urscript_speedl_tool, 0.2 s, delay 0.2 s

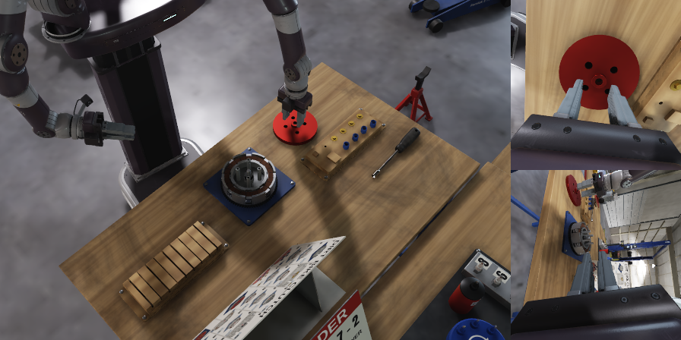R -373 1134 915, 98 20 0, 20 -98 -1, 12. L 91 1271 1074, -2 100 0, 81 1 -59, 42. Base. Camera 2173, -2 82 57, 100 2 0

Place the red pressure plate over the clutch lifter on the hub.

speedl(in_tool([0.000, 0.000, 0.000, 0.00, 0.00, 0.00]), a=5) # right
rq_move(222) # right
speedl(in_tool([-0.001, -0.001, -0.001, 0.00, 0.00, 0.00]), a=5) # left
rq_move(140) # left
set_base([0.000, 0.000, 0.00])
